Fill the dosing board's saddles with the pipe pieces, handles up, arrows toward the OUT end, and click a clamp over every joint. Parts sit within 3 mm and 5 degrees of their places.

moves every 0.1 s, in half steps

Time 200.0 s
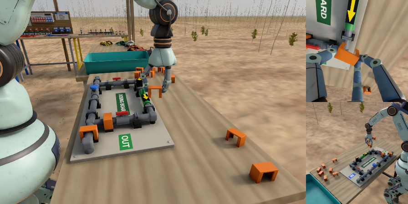C526 R506563405500600500600500497029t500444646i505504647m495504647e441446383

R465534536502452501500
R478538523502470501500
R488534511500484500500
R497526503
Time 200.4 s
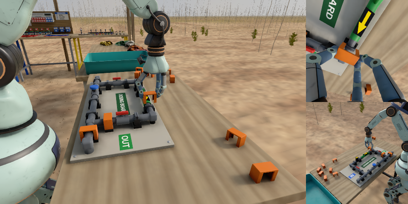C526 R501571411500600500597500523029t500444646i505504647m495504647e442448386

hold
R500504500
hold
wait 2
R498504499
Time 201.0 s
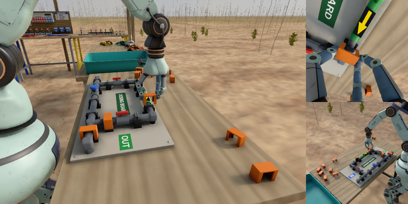C526 R501572411500600500597500523029t500444646i505504647m495504647e443448386

R498510499498500499500
R498516499
R497518500
R500522500
